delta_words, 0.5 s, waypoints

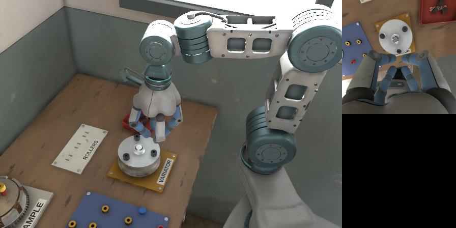R -8 596 559, -1 100 0, 98 1 19, 25, tips 0 -22 157, 22 0 157, 0 22 157, -22 0 157. Camera 764, 4 69 72, 100 -5 0

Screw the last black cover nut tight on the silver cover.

R right 5 up 41 near 4 ccw 5 tipright 1 open 1t500500500i500500500m500500500r500500500
